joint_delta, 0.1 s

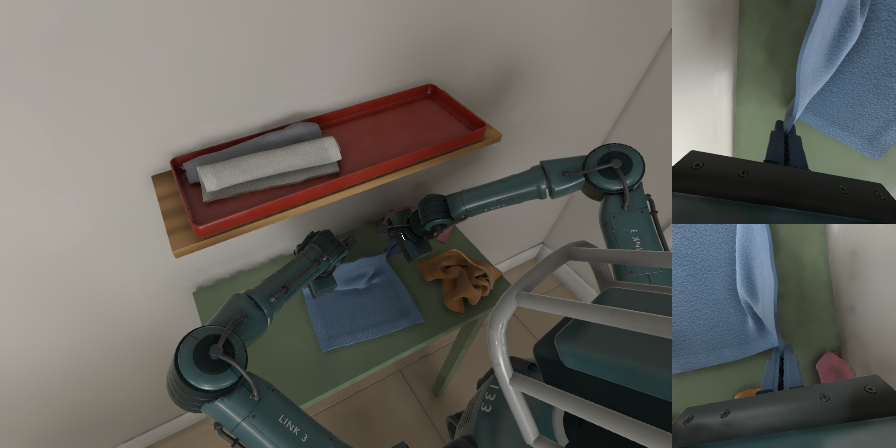R joints 121 22 -127 99 -83 46 -19, 529 -59 71, 37 17 -91, 93 1 37, 3. L joints 116 32 -119 101 86 -68 -22, 537 162 76, 37 10 -93, -93 0 -37, 3. Torso joints 249. Base. Camera 53 316 836, 60 -29 -75, -44 -90 -1

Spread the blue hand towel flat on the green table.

R455488513432541516435501 L464477504431526501450501
